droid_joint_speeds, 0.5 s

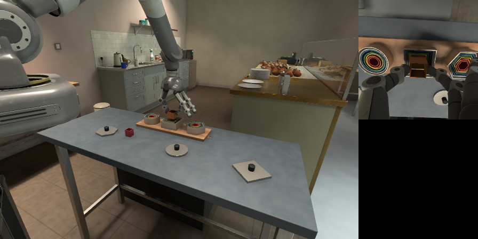R joints -11 50 7 92 -20 45 78, 630 173 954, 0 0 -100, 40 -92 0, 35, tips 0 -31 176, 30 115 165, 0 28 178, -30 111 168. Torso joints 907. Base. Camera 77 -549 1271, 59 71 -38, 77 -64 0

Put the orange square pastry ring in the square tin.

[-0.03, 0.07, -0.02, -0.03, 0.00, -0.04, 0.02, 0.86, 0.000, 0.000, 0.000, 0.000, 0.000, 0.000, 0.000, 0.000, 0.000, 0.000, 0.000, 0.000, 0.000, 0.000, 0.000, 0.000]
